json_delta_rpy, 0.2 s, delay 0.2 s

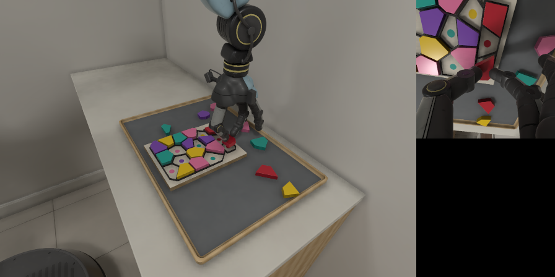R 796 -32 76, 0 1 -100, 97 23 0, 10, tips 0 -18 176, 30 94 176, 0 16 178, -30 95 176. Camera 509 -448 444, 37 70 -62, 89 -45 2

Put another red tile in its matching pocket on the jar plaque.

{"arm": {"position": {"x": 0.4, "y": 0.3, "z": -5.9}, "rotation": {"roll": 0.0, "pitch": 0.0, "yaw": -2.2}, "grip": 0.00, "thumb": {"thumb_x": 0.0, "thumb_y": -1.0, "thumb_z": 0.5}, "middle": {"middle_x": 0.0, "middle_y": 2.5, "middle_z": 2.0}}}
